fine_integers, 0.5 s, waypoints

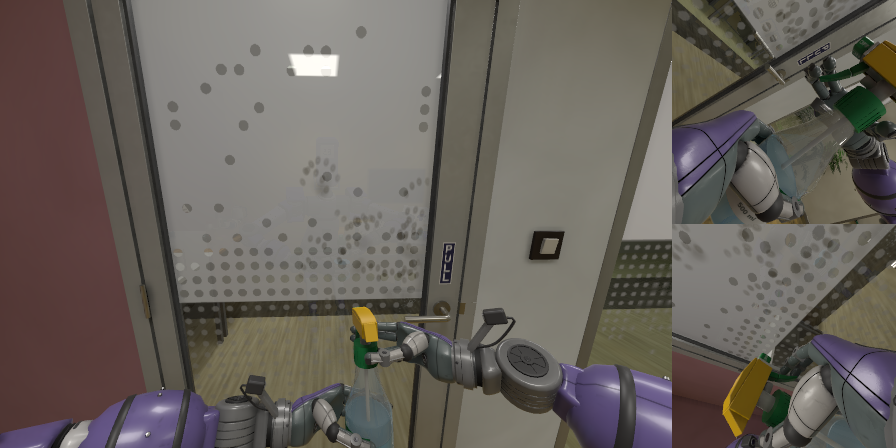R 498 26 367, -33 94 0, 91 32 -27, 74, tips 16 3 124, 23 91 125, 6 95 125, -10 40 64. L 452 3 260, -32 -95 4, -93 32 21, 61, tips 14 -11 124, 20 -89 127, 4 -86 125, -13 -88 121. Base. Head 10 12. Camera 168 16 645, 96 17 -21, 17 -98 0
49808,2560,36667,-11076,-11867,-7453,7428,1617,335,12387,2341,9055,12536,613,9471,12514,-985,4048,6449,45157,331,26013,10570,-11860,8214,6118,1416,-1126,12392,2045,-8875,12681,360,-8611,12490,-1276,-8815,12100,0,0,0,1749,2104

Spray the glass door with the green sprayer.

49720,3348,36565,-10842,-12032,-7100,6962,1532,363,12412,2318,8920,12539,590,8871,12512,-984,4049,6546,45031,833,26027,10803,-11703,8486,4573,1782,-6015,10808,2042,-6691,12663,457,-6507,12006,-1206,-8017,12060,-12,-15,-3,1745,2118
